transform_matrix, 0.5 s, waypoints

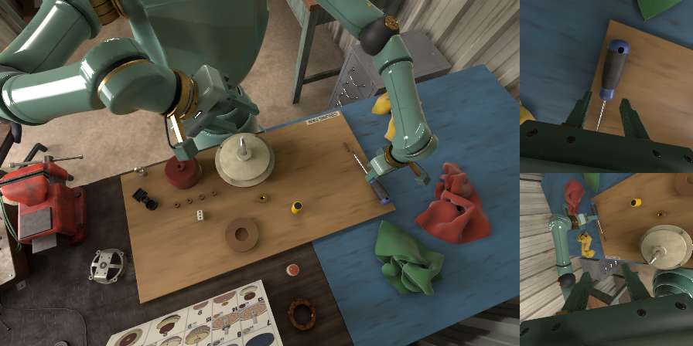R 499 -18 396, 0 67 -74, 0 -74 -67, 49. L 612 363 64, 0 0 -100, 7 -100 0, 45. Base. Camera 770 -78 801, -36 13 -93, 34 94 0
right matrix: 1.000 0.001 -0.001 0.499 0.001 -0.743 0.669 -0.018 0.000 -0.669 -0.743 0.396; gripper: 0.049
left matrix: 0.998 0.069 -0.002 0.612 0.069 -0.998 0.001 0.363 -0.002 -0.001 -1.000 0.064; gripper: 0.045
base: 0.000 0.000 0.000

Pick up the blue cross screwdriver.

right matrix: 1.000 -0.001 0.000 0.499 -0.001 -0.743 0.669 -0.018 -0.001 -0.669 -0.743 0.396
left matrix: 0.997 0.078 -0.002 0.611 0.078 -0.997 0.001 0.362 -0.002 -0.001 -1.000 0.027
